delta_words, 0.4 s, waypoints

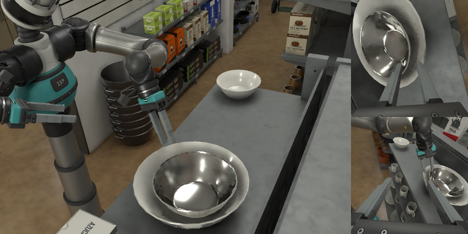R -326 495 761, 76 44 47, 57 -13 -81, 80. L -70 622 786, 28 88 -38, -63 47 61, 32. Camera 749, -4 57 82, 100 8 0

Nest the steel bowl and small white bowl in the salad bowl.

R right 0 tipaway 0 L right 40 up 19 away 136 tipaway 4 ccw 14 tipleft 4 open 10
